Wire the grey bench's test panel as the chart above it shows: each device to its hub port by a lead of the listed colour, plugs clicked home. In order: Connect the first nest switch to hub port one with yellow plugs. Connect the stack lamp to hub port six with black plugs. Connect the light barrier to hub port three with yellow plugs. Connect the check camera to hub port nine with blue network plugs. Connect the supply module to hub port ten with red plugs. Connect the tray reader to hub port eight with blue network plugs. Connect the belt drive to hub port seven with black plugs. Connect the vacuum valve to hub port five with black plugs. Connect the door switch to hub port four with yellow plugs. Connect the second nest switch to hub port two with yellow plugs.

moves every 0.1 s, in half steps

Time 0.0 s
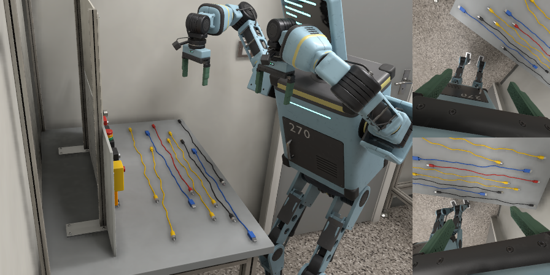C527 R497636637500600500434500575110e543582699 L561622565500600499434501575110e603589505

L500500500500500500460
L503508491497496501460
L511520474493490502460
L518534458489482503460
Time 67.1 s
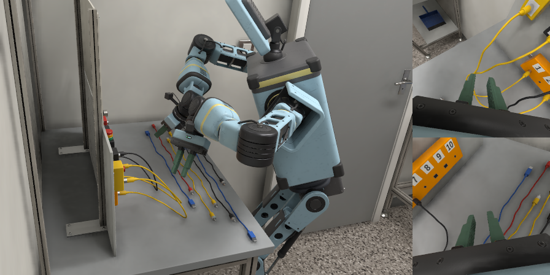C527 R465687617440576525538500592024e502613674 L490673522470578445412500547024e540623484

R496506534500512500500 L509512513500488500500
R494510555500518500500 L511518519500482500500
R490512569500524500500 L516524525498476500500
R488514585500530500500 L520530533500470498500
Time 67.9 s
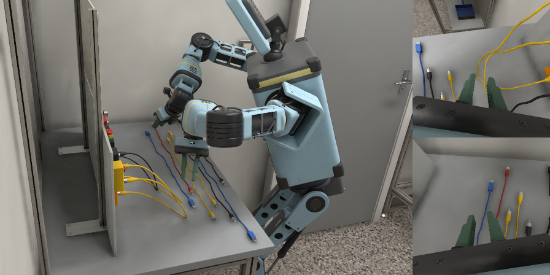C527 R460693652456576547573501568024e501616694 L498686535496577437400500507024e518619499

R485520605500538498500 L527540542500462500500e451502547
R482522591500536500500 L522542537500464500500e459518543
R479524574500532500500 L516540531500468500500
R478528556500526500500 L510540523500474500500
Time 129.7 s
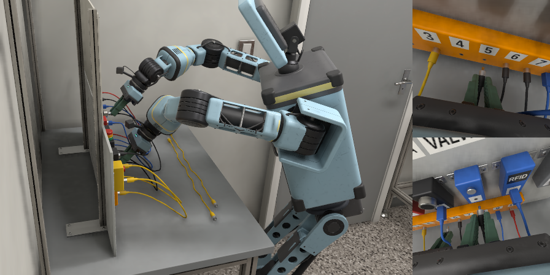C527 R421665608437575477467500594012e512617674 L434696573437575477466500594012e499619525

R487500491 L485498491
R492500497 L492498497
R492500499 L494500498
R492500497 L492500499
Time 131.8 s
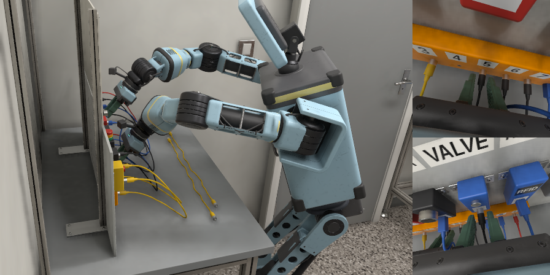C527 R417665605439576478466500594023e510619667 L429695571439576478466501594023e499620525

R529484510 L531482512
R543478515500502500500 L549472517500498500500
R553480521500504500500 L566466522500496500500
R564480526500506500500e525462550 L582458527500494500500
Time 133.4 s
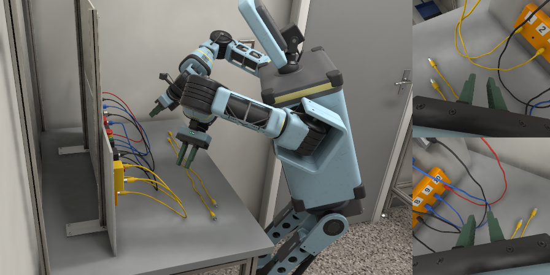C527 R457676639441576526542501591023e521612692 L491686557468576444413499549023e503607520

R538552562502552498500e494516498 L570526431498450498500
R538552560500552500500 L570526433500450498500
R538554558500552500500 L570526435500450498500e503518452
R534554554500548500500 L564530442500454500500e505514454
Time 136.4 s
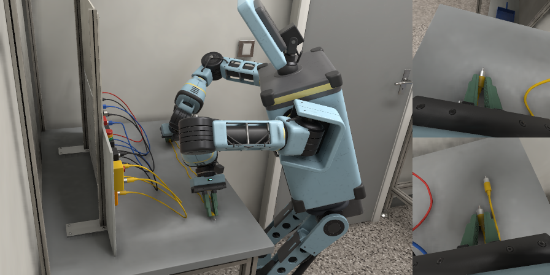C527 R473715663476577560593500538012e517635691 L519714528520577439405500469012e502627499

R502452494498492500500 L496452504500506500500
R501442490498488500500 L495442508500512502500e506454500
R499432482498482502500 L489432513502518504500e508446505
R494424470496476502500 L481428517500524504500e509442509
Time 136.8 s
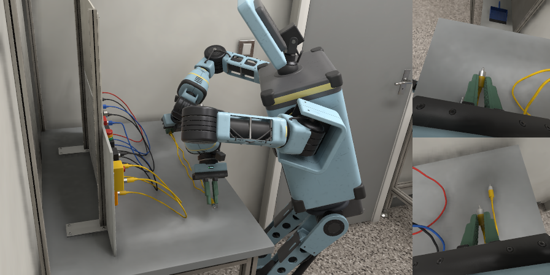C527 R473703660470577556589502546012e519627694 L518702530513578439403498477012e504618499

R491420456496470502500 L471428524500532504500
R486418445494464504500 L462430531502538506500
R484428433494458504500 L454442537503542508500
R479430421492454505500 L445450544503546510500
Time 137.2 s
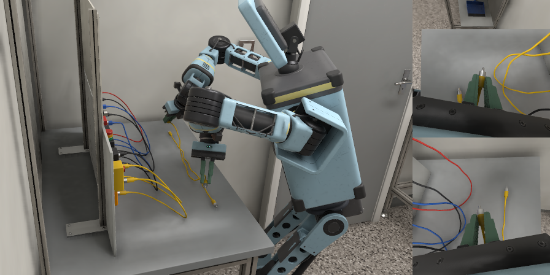C527 R470687650456578544576506565012e521617694 L511688536496579438400495500012e506607503

R476440407492452505500 L437462550503550510500
R473450400490450505500 L431474555503550510500
R471454392490448505500e492480472 L428480559505552510500e504480524
R471454392490450507500e490480471 L428482561505552510500
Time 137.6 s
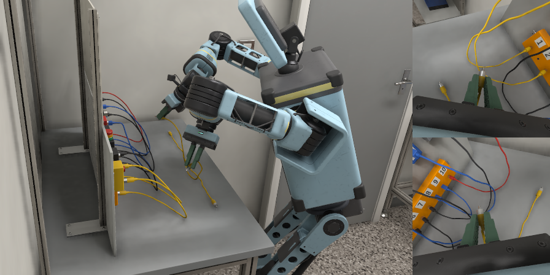C527 R464673626440579516542513590012e520611689 L495680549465578449410487542012e506602509

R473454392492450507500 L430482561505552512500
R473452392490450507500 L430482561505550512500
R471462396490452505500 L427492555505548510500
R472470404492456505500 L427500547505546508500
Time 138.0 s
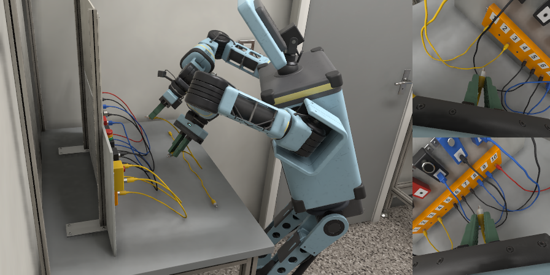C527 R458663603436576488506520598012e517610682 L480676562443576468433480571012e507601510

R470476410492460505500 L424514535505542508500
R469484418492464505500 L421526523505536508500e495524482
R463496428494470502500e483514459 L418538509502530506500e495526478
R458504439496476502500 L418544497502524504500e493534478
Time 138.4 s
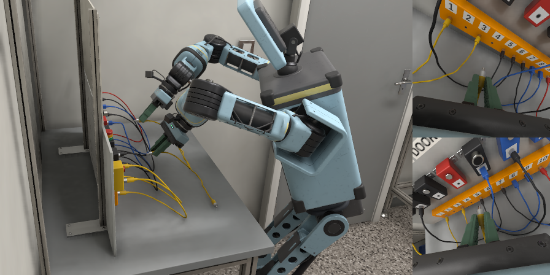C527 R451660585440573468479525595012e513612674 L462681567433573486456476587012e505605507

R456512447496482502500 L419550487504518504500
R459518457498488500500 L427552481504512502500
R462518468498494500500 L436546478502508502500
R466514474498496502500 L447538481
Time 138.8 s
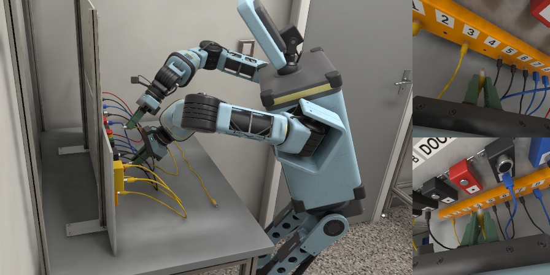C527 R441663575443572460469526591012e510617665 L446691564431572495466474591012e504614503

R473512480 L459528485500502500500
R477508483500498500500 L467518486
R487506491 L481510491
R496502498
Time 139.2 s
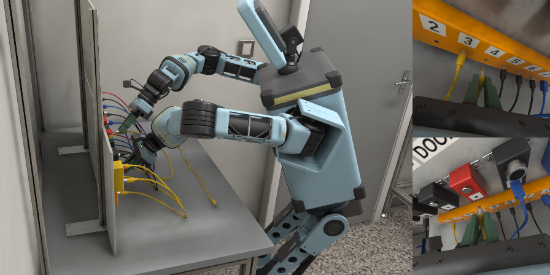C527 R437665571444572459467526591012e508620659 L439695562431572495467475591012e503618503

hold
L502500500
R500500500
hold
hold
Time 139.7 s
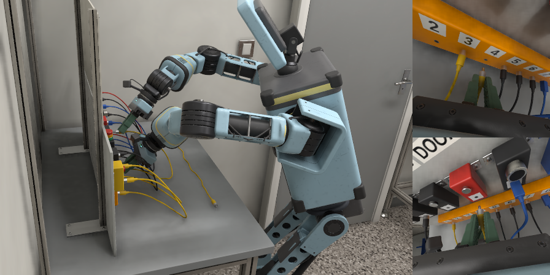C527 R437665571444572459467526591012e508620659 L439695562431572495467474591012e503618503

L502500498
hold
hold
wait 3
R490498495 L488498499
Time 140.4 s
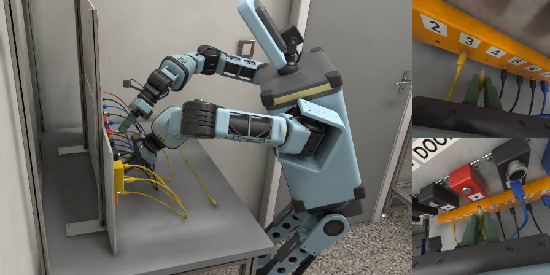C527 R437665571444572459467526591012e508620659 L439695561431572495467474591012e503618502

R479498489 L478498497
R479498489 L478500497
R483500491 L484500497
R484500495 L484500495e500500500
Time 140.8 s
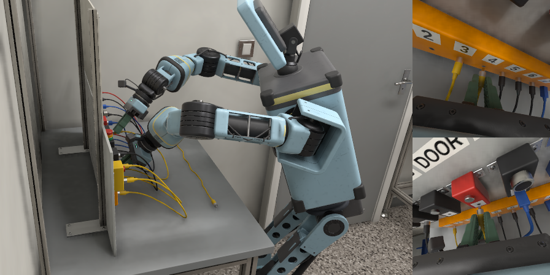C527 R432664569444572459467526591012e508621655 L435695561431572495467474591012e503618503

R484500493 L482500493e500500500
R480500493 L480500493500500502500e500500500
R475500492498500502500 L475500492e500498502
R475500492 L475500492
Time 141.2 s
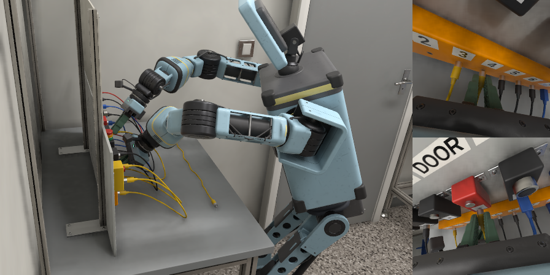C527 R431665568445573460468526591012e508623652 L433695560431573495467474591012e503618504

R475500492 L473500492
hold
L482500495500500504500
hold
hold
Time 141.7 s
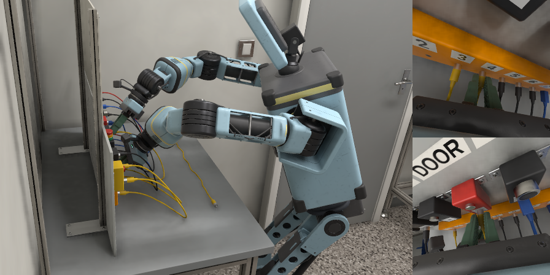C527 R430665568445573459467526591012e508623650 L432695559432573495467475591012e502618504

R494500498498500502500 L492500499500500502500
R502500502500500500511 L502500500500500500512
R504500502 L504500502
R504500502 L504500502
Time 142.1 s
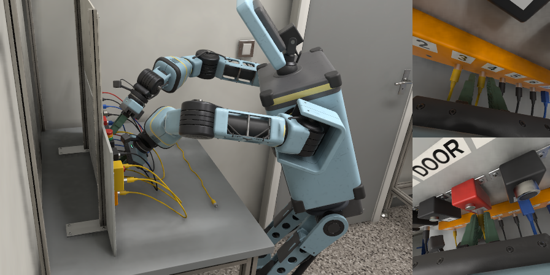C527 R430665568445573459467526591012e507622652 L432695559432573495467475591024e502618503

hold
hold
hold
R502498502 L502498500
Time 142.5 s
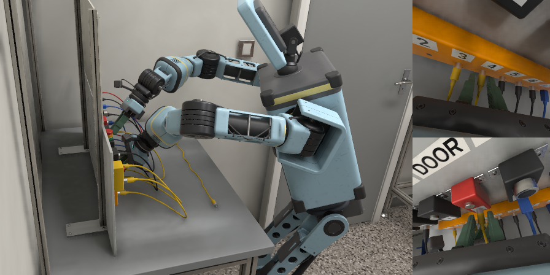C527 R430665568445573459467526591023e508622652 L433695560432573495467475591024e503618503

R512494505 L514494503
R525488510 L528486506
R535482518500502500500 L545476509500498500500
R541482521 L557472512500496500500
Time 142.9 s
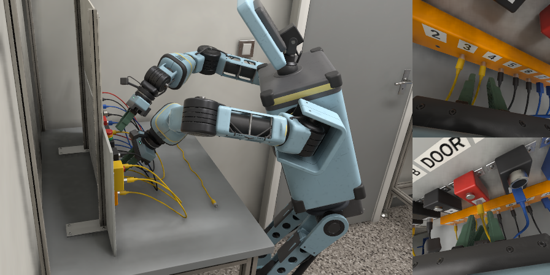C527 R436662571444573460468526591023e508620657 L440691561432573495466474590024e504615502

R550482527500504500500 L571468513500494500500
R556486532502508500500 L581464515500492498500e510462501
R559488540502512498500 L591464514498488496500
R557496550502516498500 L597466514498484496500
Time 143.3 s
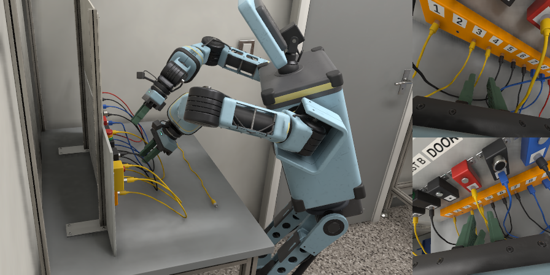C527 R448658579442573464475525593023e511613668 L459684564433574490459475588024e506608502

R550512565504520496500 L595478506498476494500
R543518573506526496500 L586484498498470494500e500476538
R536528586506532496500e517488543 L580496493498464494500
R528534596508538495500e517492543 L573504487495458492500
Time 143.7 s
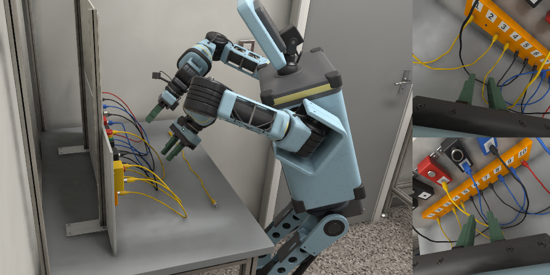C527 R458663596438576480496522597023e515610679 L477681564440576474439477576024e506603509

R521538607508542497500e517498543 L567510482495452490500
R520550617508544495500e517506545 L563522476497450490500
R518550621508546495500e517508543 L560524474497448490500
R518550621510548495500 L560524474495448490500
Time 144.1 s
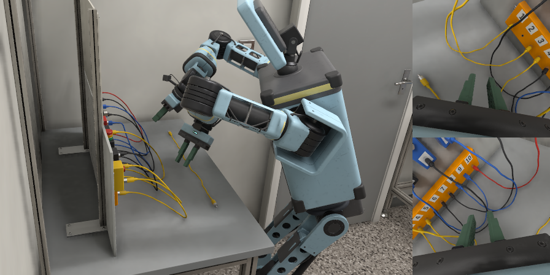C527 R462673622437578506529516594023e520611689 L491685559459579453414484548024e504606516

R518550621510546493500 L561524476495448490500
R518550621508546493500 L563524476497448490500
R520552621508548495500 L563522478497448490500
R522550619510548495500e518518535 L561522478497448490500
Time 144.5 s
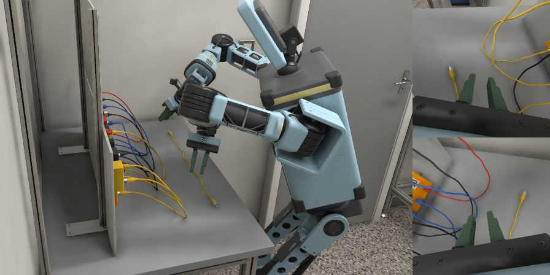C527 R467685649447579532561509579023e524616698 L505690553486579441401491511024e501612518

R522552615510546495500 L559526478497450490500
R519552607508544495500 L557528480497452490500
R518554595506540496500 L551530485497456490500
R515550581506534498500 L541532489497462492500
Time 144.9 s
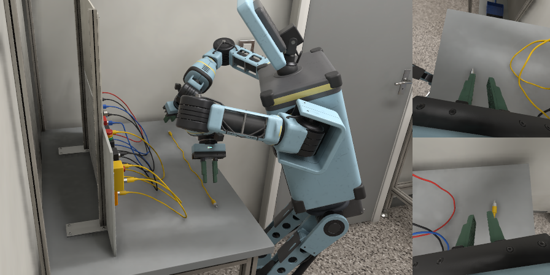C527 R471696671463578550583503556023e528622705 L517697549512578439403497477024e500619515

R512544563506528498500 L533530490498468494500
R511538547506522498500 L528526492498476496500e497520492
R508530532504516498500 L518524495498482498500e498514496
R505526520502510498500 L510524499500488498500e498514498
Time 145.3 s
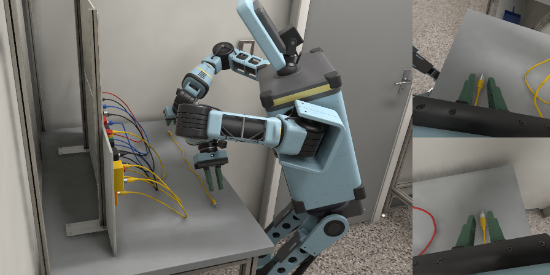C527 R473703680472577558590501543023e528627707 L522702548524577441408499461024e499624513

R501514508500506500500 L504514500
R500506502500502500500
hold
hold
L500500500
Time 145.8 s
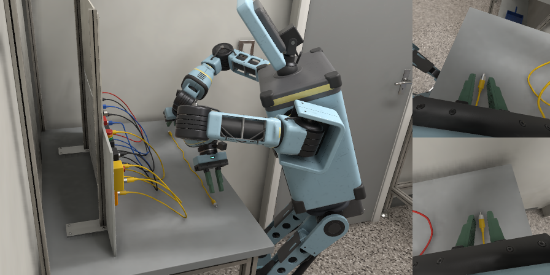C527 R473705682474577558591500541023e528628707 L522704548526577442409500459024e499625513

R498504498 L500502500
R496516496500508500500 L496516496500504500500
R494532496500514500500 L491532493500508498500
R492540497500512500500e483518479 L491542493500508498500
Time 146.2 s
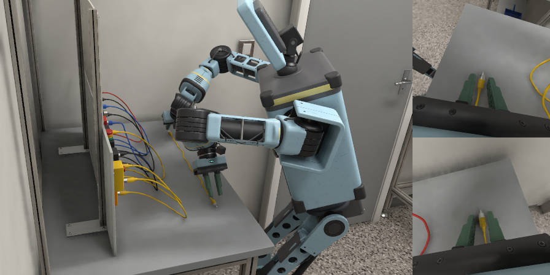C527 R472710681478577560594500535023e526631704 L521709547524577441407500462024e499627514

R494542498500508500500e482518477 L494542496500506500500
R498532498 L498534500
R502524500 L500524500500502500500
R500510500 L500510500
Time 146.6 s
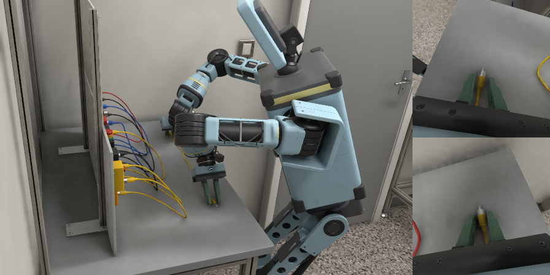C527 R472716681479577561595500533023e523634701 L520715547523576440406500465024e498632516

hold
R500504500500500500500
R500504500500500500477 L500502500500500500476
hold
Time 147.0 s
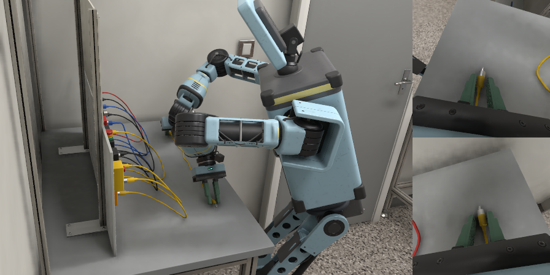C527 R472716681479576561595500532017e523634701 L520715547522576439406500465014e498632516

hold
hold
hold
hold
R498488498 L500486500
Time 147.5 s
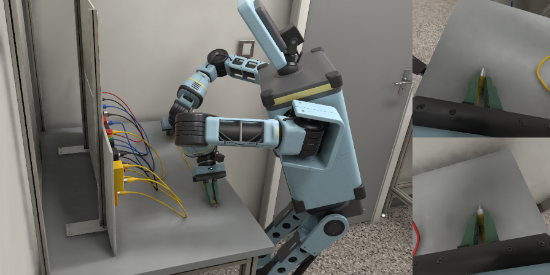C527 R472716681479576561595500533012e523634701 L521715547523576439406500465012e498632516

R498470496498498500500 L498470502502502500500
R500450494496494502500 L496452504502508502500
R503440490496488502500 L496440506500512502500
R501430480496482502500 L490432507500518504500
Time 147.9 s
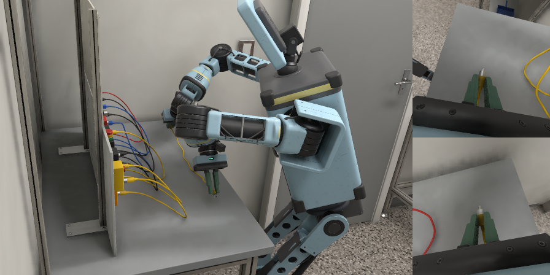C527 R472707679475577558593502537012e526629704 L520705548519577439405499470012e499625515

R498426466494478502500 L484430507500522504500
R497422448492472505500 L478428505500528504500
R496424434490468507500 L474432504500532506500e514438507
R493432418488464507500e506478502 L468442502501536508500e521428511
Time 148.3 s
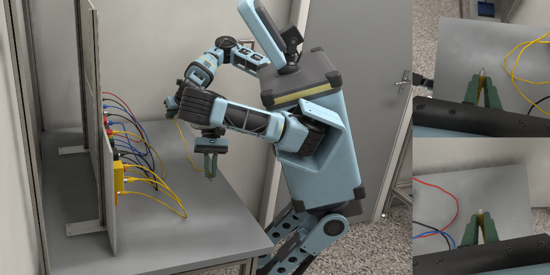C527 R471688666459579545581509558012e529620706 L514688549500578438400495494012e501613515

R492442404488462507500e495468484 L464454502502540506500e522432507
R491454390488462507500e484466471 L458470501502540506500
R488458379488460507500e478474463 L456478499503540508500
R488464373488460507500e473484456 L454484497503540508500
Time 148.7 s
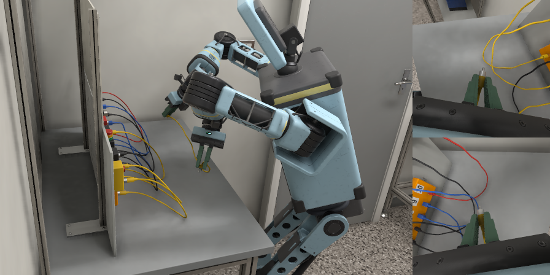C527 R469678641445580523560519578012e526614700 L505681549477579443403490524012e505602515

R490468372488462505500e471488450 L454488499503538508500
R490466370488462507500e471488448 L454486499503538508500
R490468370488462507500e471490448 L454486499503538508500
R489466368486460507500e472494446 L456488499503540508500
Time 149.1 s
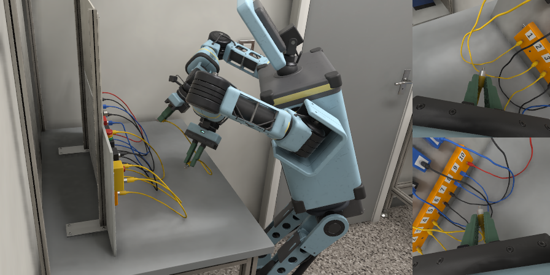C527 R466670612438578499534528590012e519612688 L495678549458578453415484551012e507600509

R492462370486460507500 L456486501503540508500
R492466370488462507500 L456486501503540508500e513506449
R492468372488462507500 L456488501503538508500
R490472378488462507500 L452494499502536506500
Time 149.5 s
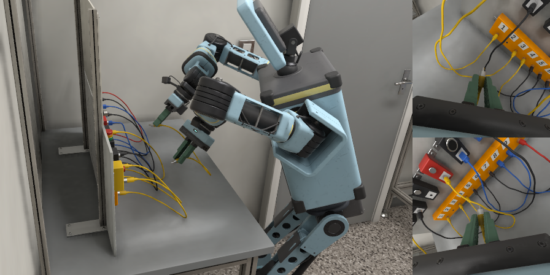C527 R464663584438574474505537593012e514611675 L485676549442576470435479573012e510600499

R487476389488466507500 L448502497502536506500
R480482405488468507500e487510455 L443516494502532506500
R475490417490472505500 L439526490504528506500
R466500432492476505500 L431536484504524506500
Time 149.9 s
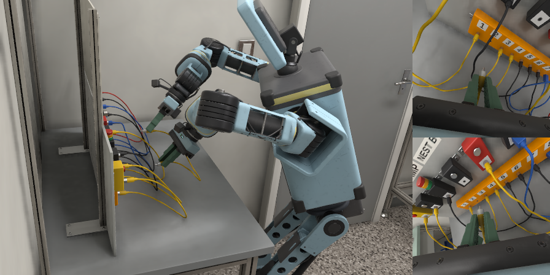C527 R461659565443570457485543589012e511613664 L474679548434574484452476585012e513604488

R458508445492480505500 L425546481502522504500
R453512461494484502500 L424550479500516504500
R452514473496488502500 L428550479502512502500e498554472
R457516481496492502500 L437544480502508502500
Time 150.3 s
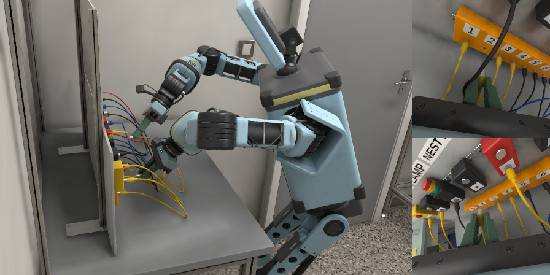C527 R450662555448566446472546584012e508620657 L456691542431573494465475590012e514614481

R463516484 L447536479502506502500e499544486
R467508488498498502500 L457522485
R473510492 L467518488
R484510497 L484512495
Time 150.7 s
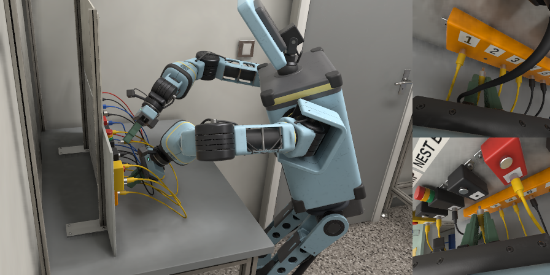C527 R443665553448565445470547583012e507624652 L447695539431572495467474591012e513621479

R496500498500500500500 L494502498
R502498500
hold
L500500500
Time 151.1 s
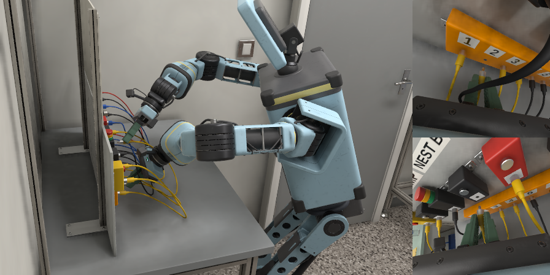C527 R444665552448565445470547583012e507624652 L447695539431572495467474591012e513621479

R498500500 L498500500
R488500495 L490500499
R479498491 L480500495
R479500491 L480500493
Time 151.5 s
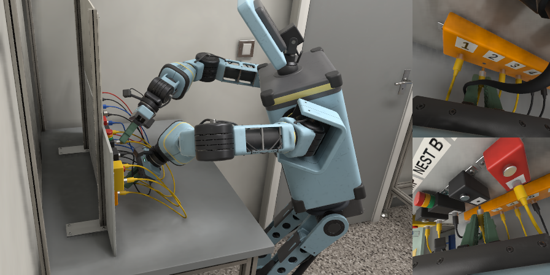C527 R440664551449566445470547583012e507625650 L444695538431572495467474591012e513621480

R484500493 L484500495
R484500493 L484500495
R482498493 L482500493
R478498493 L479498491
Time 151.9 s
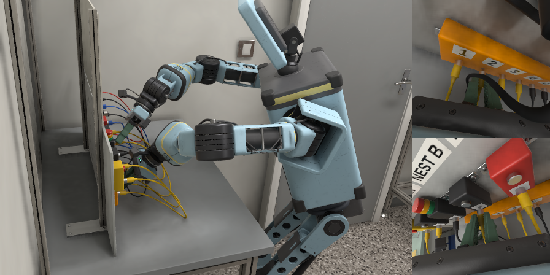C527 R438665550449566445470547583012e507626646 L442696538431572495467474591012e513622480

R476500494 L475500492
R476500494498500502500 L473500492
R475500492 L473500492
R482500495 L480500493
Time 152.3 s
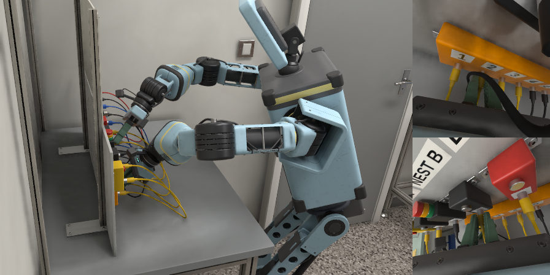C527 R436665550450567445470547583012e508627643 L440696537432573496467474591012e513622480

hold
hold
R492500499498500502500 L492500499500500502500
R502500502500500500512 L504500502500500500511
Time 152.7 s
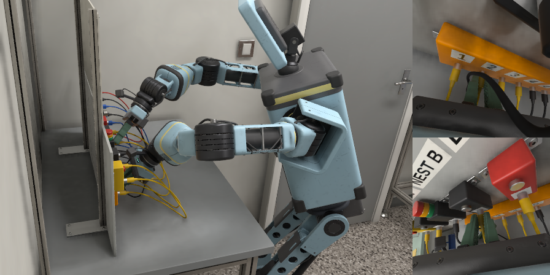C527 R436665550450567444470547583012e507627644 L440696537432573496467474591012e513622480

R504500502 L506500502
R504500502500500500500
hold
R502500502 L502500500
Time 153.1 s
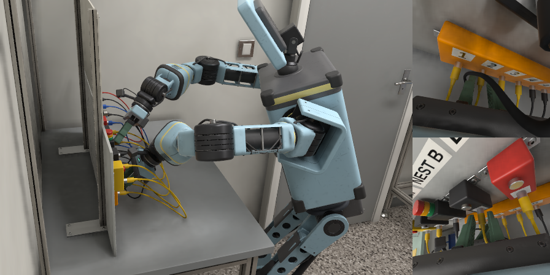C527 R437664550451567444470547583024e507626645 L441695537432573496467474591023e513621480

R510496507 L512494503
R523488515 L528484506
R533484522 L545476509e510482493
R542484525502502500500 L557472512498500500500
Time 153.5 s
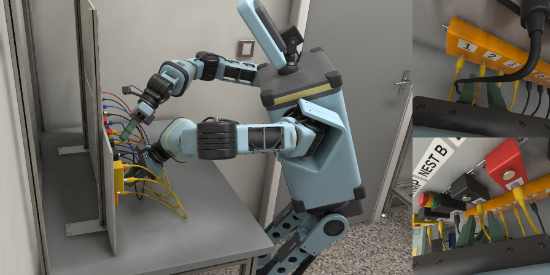C527 R443662553450567445470547583024e507624651 L449692539432573496467474591023e514619478

R548484529 L571466515
R554484535502504500500 L581460519
R559486546504506500500 L585460516498500498500e512470495
R560490556506510498516 L585460514496500496517
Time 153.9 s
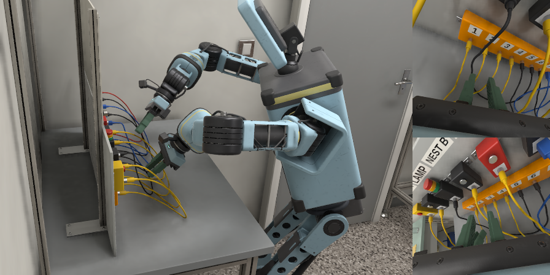C527 R455658562448568448473545585024e509617662 L466683542432573495467476591023e517614476

R555498569508514497500 L575462513496498496500
R547506581512516497500 L563472508494498496500
R540508594514520499500 L546474501494500496500
R535512604514522497500e526474564 L534480496494500496500
